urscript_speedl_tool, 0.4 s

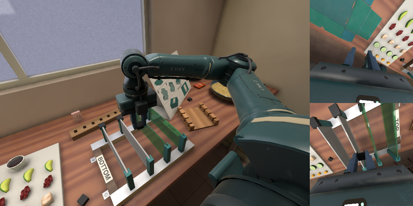R -53 317 313, -1 100 1, 89 0 46, 23. L -522 274 -86, 0 100 0, 59 0 81, 35. Base. Camera 492, 0 59 81, 100 0 0

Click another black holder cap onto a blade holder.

speedl(in_tool([-0.208, -0.020, 0.004, 0.00, 0.01, -0.31]), a=5) # right
rq_move(255) # right
speedl(in_tool([0.000, 0.000, 0.000, 0.00, 0.00, 0.00]), a=5) # left
rq_move(175) # left
set_base([0.000, 0.000, 0.000])
